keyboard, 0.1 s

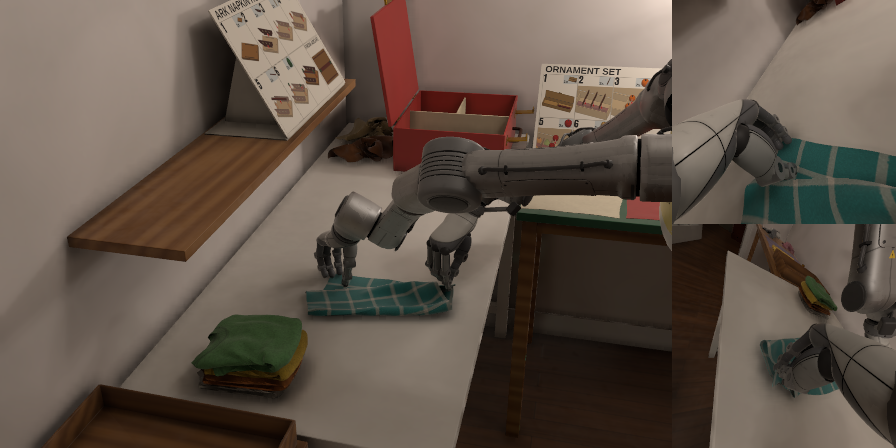R 211 845 1406, -3 100 -2, -79 -3 -61, 0, tips 21 61 127, 27 65 137, 6 49 130, -11 53 132. L -22 869 1481, -1 100 3, 46 3 -89, 30, tips 15 -27 134, 25 -74 136, 6 -74 136, -11 -74 131. Base. Camera 888, -2 45 89, 100 4 0

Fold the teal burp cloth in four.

L> f1
